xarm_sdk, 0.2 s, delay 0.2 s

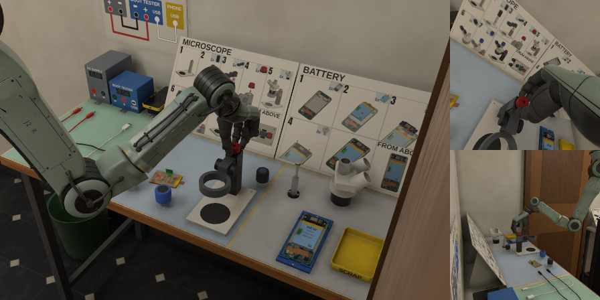R 593 -127 168, 0 -1 -100, 99 11 0, 24, tips 19 32 149, 30 74 150, 8 75 150, -13 49 79. Base. Camera -184 -715 863, 63 50 -59, 63 -77 1
arm.set_servo_cartesian([593.3, -127.1, 167.7, -179.9, 0.4, 96.2])
arm.set_gripper_position(176)
arm.move_thumb(19.2, 31.6, 149.1)
arm.move_index(30.4, 74.4, 150.0)
arm.move_middle(8.0, 74.9, 149.9)
arm.move_ring(-13.4, 48.7, 78.8)
base.move(0.0, 0.0, 0.0)

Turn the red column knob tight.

arm.set_servo_cartesian([593.4, -126.9, 168.3, -179.6, -0.2, 78.9])
arm.set_gripper_position(45)
arm.move_thumb(23.2, 70.9, 134.1)
arm.move_index(28.4, 57.1, 143.5)
arm.move_middle(6.6, 56.4, 140.9)
arm.move_ring(-13.4, 48.7, 73.5)
